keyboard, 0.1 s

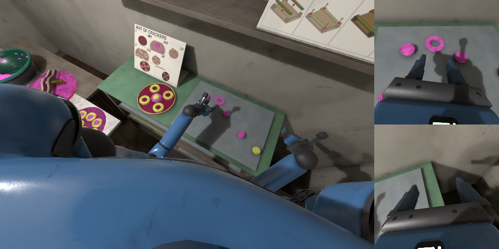R 549 612 222, 52 59 62, 77 0 -64, 94. L 153 694 457, 62 56 55, 66 1 -75, 53. Camera 772, 0 91 42, 100 0 0

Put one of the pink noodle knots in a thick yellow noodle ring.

L> d23 f3 s7 e3
